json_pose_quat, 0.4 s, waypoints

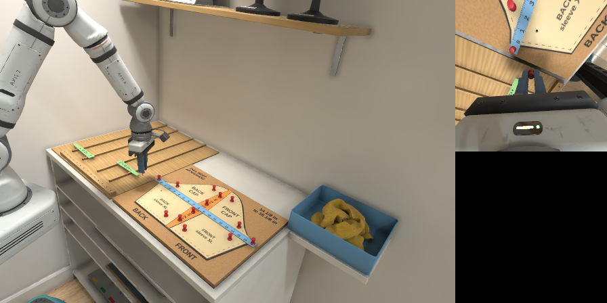R 429 -211 87, 0 0 -100, -98 -18 0, 12. Base. Camera -355 -787 665, 85 28 -45, 36 -93 10
{"arm": {"position": [0.429, -0.211, 0.087], "rotation": [0.002, -0.767, 0.641, 0.000], "gripper": 0.012}, "base": [0.000, 0.000, 0.000]}

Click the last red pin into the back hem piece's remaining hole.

{"arm": {"position": [0.424, -0.289, 0.068], "rotation": [-0.001, -0.767, 0.641, -0.001], "gripper": 0.000}}
